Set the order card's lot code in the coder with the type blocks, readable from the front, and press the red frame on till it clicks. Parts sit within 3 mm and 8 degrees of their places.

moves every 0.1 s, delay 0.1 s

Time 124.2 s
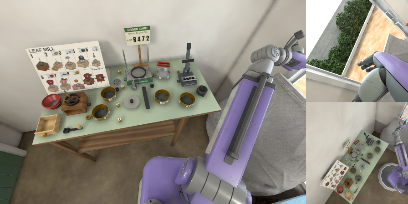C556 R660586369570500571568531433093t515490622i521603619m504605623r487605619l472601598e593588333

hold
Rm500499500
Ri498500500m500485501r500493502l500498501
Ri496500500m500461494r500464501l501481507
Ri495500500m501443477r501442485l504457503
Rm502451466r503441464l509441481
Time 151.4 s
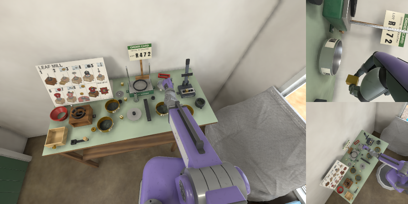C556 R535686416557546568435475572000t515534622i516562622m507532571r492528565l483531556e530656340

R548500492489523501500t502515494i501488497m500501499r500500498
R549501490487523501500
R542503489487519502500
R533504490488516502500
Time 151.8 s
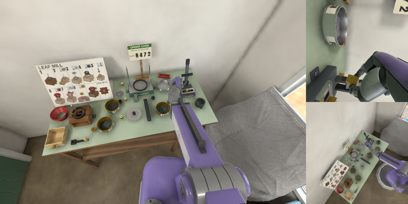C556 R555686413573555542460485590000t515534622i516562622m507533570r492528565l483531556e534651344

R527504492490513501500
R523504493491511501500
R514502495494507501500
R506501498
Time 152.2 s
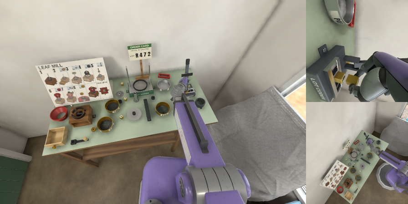C556 R566688409577561519478497597000t515534622i516562622m507533570r492528565l483531556e538648349

hold
hold
hold
R501504499501502501500
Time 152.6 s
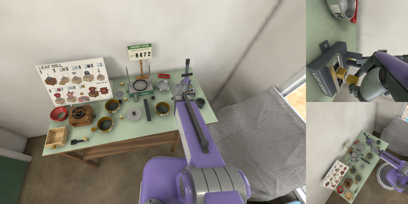C556 R568689408577562515481500598000t515534622i516562622m507533570r492528565l483531556e538647350

R502509499502503502500
R502511499502502502500
R502510499501501501500
R501509499
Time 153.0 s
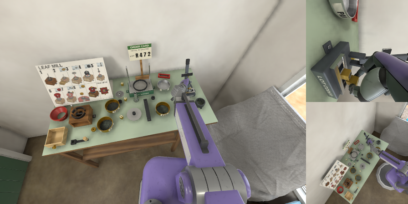C556 R568693408576563515483497599000t515534622i516562622m507533570r492528565l483531556e538650350

R501509499
R500507499
R500506499
hold
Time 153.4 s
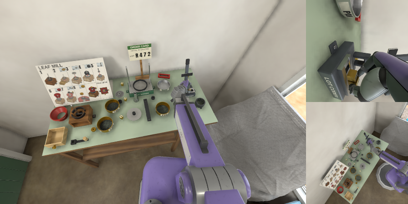C556 R568696408576563514484497599000t515534622i516563622m507533570r492528565l483531556e538653350

hold
R500500500
hold
hold
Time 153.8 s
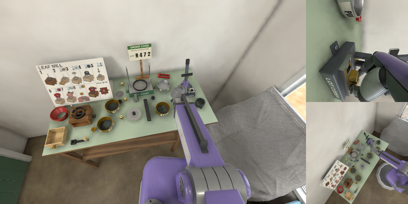C556 R568697408576563514484497599000t515534622i516563622m507533570r492528565l483531556e538654350

R500499499500500502500t501507498i501494499r500500499
R500499499500500503500t501500500i500501500r500500501
Rt500499500r499500500
Rr500500499
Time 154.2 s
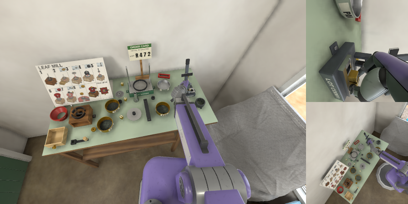C556 R568697408575565514484497599000t514533622i515565623m507533570r492528565l483531556e539653350

R501498500500500501500t501499500i499500500r500500499
Rt501499500i500501500
R501496499500500501500t501495500i500505501m500500501r500500501l500500501
R501493499t500490500i499508501m500502505r500500503l500500506
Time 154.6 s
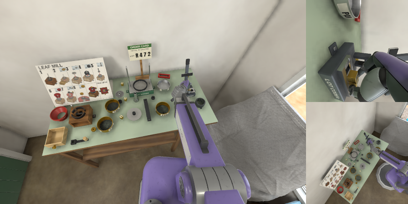C556 R568696408574566514484497599003t515532622i515565623m507533570r492528565l483531556e539653350

R503482501503499501500t500489500i499510500m499501510r499502506l500499507
R507472504508498501500t500490500i500509500m499502512r499502506l499501509
R514470508516496501500r499501505l499501505
R521476512522494502500m500501503r500500505l500501503
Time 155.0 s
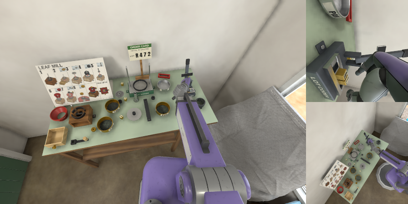C556 R570688410573565520482490598021t515520622i515577623m506535581r492530573l482530564e541648349

R521483513522493502500m500501503r500501503l500501502
R519488512518493502500m500501503r500501503l500501502
R516491512515493502500l500501505
R514492512513493502500m500501502l500501504
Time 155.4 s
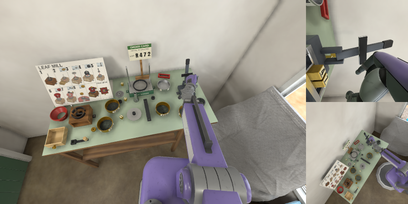C556 R577681416568559543475464590025t515517622i515578623m506536585r491531577l482532567e550650345

R513492513511492502500
R512493513509492502500
R511494514507492502500
R508494515506491502500
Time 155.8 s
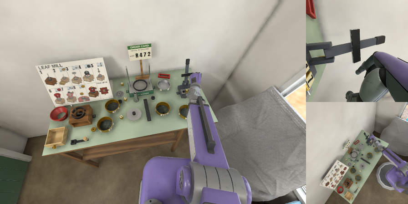C556 R582679422561554558467451581025t515517622i515578623m506537587r491531578l482532570e558653346

R506494517504490502500
R505495518502489502500
R503497518500489501500
R502499519498489501500
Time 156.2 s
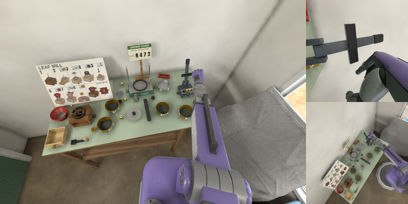C556 R584677429552552568458447573025t515517622i515578623m506537587r491531578l482532570e566654351

R500500519496489500500
R500500520495489499500
R498501521493488499500
R497503523491486499500
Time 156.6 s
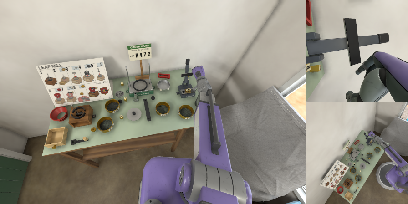C556 R584677437542556572447451569025t515517622i515578623m506537587r491531578l482532570e573652358

R496506525487484497500
R495510526484482496500
R493516526480480494500
R491522524478479492500
